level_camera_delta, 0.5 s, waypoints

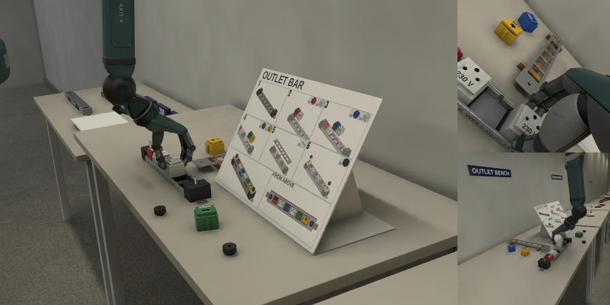R -165 447 1256, 3 100 -3, 90 -1 44, 34, tips 16 20 125, 24 69 125, 6 69 126. Base. Camera 1343, -2 32 95, 100 6 0

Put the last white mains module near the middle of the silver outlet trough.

R501508499500500500485t501526493i498487497m500487496 B500500500
